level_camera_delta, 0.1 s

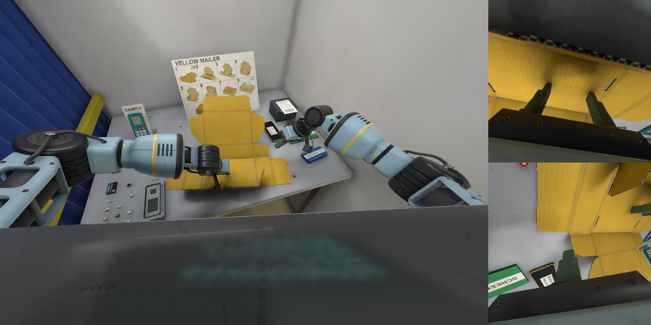R 147 512 488, -48 86 18, -81 -35 -48, 0. L -111 568 383, -2 92 39, -100 0 -6, 67. Base. Camera 1436, 0 79 61, 100 0 0

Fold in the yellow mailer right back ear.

R503506532508481509500 L500510499499500500501 B500500500
